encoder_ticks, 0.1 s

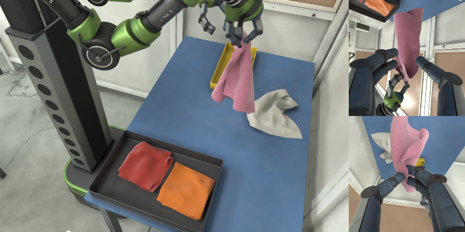R joints -17 25 110 8 -84 -165, 610 -3 448, 7 31 -95, -97 -18 -13, 0, tips 0 -11 146, 12 4 148, -12 4 147. L joints 10 -17 129 25 -48 -135, 506 152 374, 51 -70 -50, 81 59 0, 30, tips 0 24 146, 12 -23 146, -12 -23 147. Torso joints 823. Base. Camera 687 -691 892, -25 61 -75, 93 38 0
1854,2328,3295,2137,1087,167,0,0,-11,146,12,4,148,-12,4,147,2162,1850,3516,2328,1498,511,30,0,24,146,12,-23,146,-12,-23,147,823,0,0,2048

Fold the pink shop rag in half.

1854,2328,3295,2137,1087,167,0,0,14,132,12,-16,137,-12,-14,137,2162,1850,3517,2328,1498,511,30,0,24,146,12,-23,146,-12,-23,147,823,0,0,2048
